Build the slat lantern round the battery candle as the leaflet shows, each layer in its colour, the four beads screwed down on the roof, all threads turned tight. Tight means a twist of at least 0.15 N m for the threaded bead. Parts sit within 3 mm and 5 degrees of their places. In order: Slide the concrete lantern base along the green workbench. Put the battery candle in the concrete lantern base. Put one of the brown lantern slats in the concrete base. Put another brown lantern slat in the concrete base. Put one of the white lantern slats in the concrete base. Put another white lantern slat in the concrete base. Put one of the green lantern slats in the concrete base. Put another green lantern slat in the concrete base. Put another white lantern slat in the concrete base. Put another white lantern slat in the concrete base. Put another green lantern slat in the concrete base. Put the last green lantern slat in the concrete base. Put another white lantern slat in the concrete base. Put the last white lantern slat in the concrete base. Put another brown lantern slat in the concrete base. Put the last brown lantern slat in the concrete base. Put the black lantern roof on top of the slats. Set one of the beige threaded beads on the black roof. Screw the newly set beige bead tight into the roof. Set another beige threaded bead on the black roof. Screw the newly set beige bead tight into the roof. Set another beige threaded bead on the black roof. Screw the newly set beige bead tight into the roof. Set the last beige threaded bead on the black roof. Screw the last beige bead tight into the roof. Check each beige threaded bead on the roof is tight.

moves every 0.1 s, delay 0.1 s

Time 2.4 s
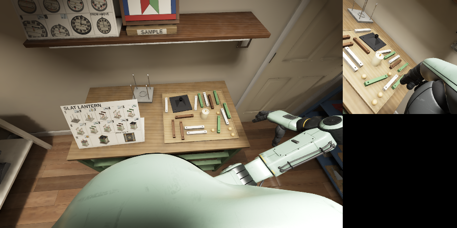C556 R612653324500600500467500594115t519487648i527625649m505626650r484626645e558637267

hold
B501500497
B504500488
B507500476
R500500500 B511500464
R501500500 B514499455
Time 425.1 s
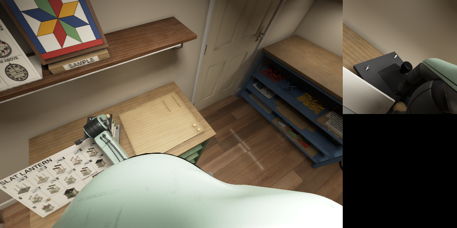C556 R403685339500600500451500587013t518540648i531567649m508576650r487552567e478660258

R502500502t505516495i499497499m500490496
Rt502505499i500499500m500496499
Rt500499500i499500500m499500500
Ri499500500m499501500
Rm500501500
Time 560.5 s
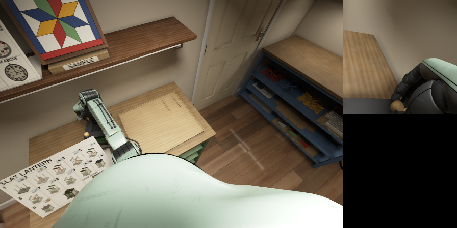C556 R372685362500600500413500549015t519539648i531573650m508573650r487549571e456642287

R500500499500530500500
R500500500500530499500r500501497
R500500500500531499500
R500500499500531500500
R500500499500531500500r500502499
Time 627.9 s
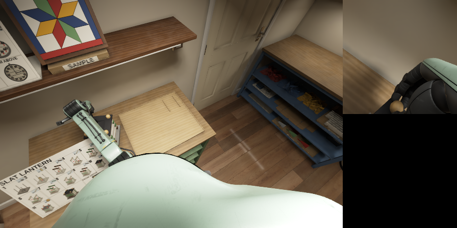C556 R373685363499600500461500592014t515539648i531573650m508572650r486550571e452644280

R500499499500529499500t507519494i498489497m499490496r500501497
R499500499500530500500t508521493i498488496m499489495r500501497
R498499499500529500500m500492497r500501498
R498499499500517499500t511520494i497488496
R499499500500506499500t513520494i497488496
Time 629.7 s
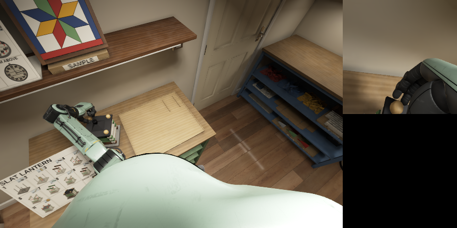C556 R372685362500600500510500599034t516530648i531583650m508582649r486549573e442638280

Rt502498500r500500505
R501498500
R503487501r500500502
R508477504500499500500
R524481511500497500500
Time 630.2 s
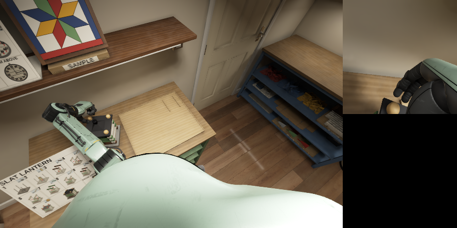C556 R374681363500600500510500599041t519526648i531586650m508586649r486548579e442638280

R540492518500495500500
R548497520499494500500
R549497517499493500500
R549498508500489500500
R549498499500485499500
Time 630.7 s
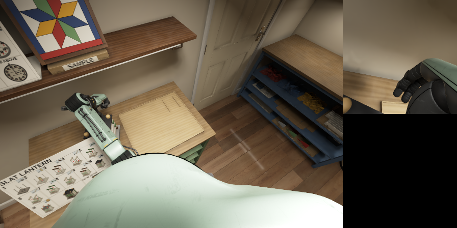C556 R399676371500600500495500600041t519526648i531586650m508586649r486548580e459647280

R546498491500484499500
R541498486500483500500
R538498481500483500500
R535499476499483500500
R532499469499482499500
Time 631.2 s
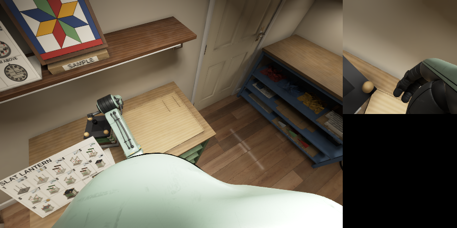C556 R422675363500600501463499593041t519526648i531586650m508586649r486548580e477657270

R530499464499482499500
R528499459499483500500
R526499456499483500500
R525499455499483499500
R524500456498484499500
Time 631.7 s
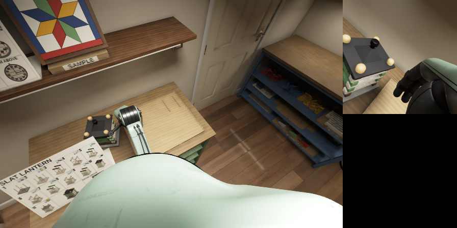C556 R436674343500600502436499577041t519526648i531586650m508586649r486548580e488661256

R522500461498486500500
R518500468498488500500
R510501481498493499500
hold
hold
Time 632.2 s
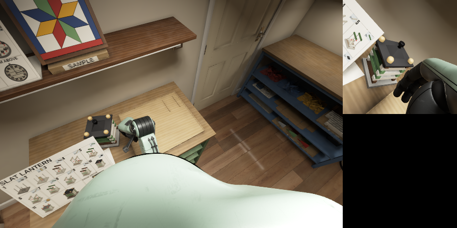C556 R445673326500600501422499562041t519526648i531586650m508586649r486548580e494663242

R499500501499500500500
hold
hold
R500500500
hold
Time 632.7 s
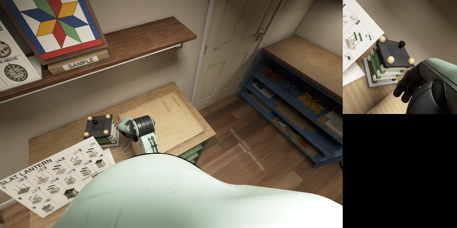C556 R445673326500600500422500562041t519526648i531586650m508586649r486548580e494663243

hold
hold
hold
hold
hold
hold
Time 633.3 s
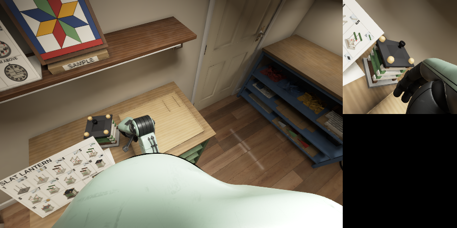C556 R445673326500600500422500562041t519526648i531586650m508586649r486548580e494663243

hold
hold
hold
hold
hold
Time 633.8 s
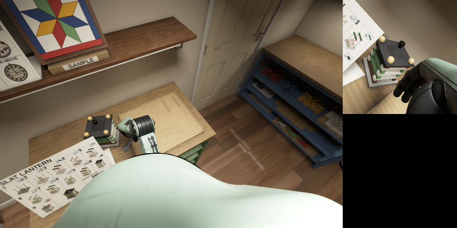C556 R445673326500600500422500562041t519526648i531586650m508586649r486548580e494663243

done
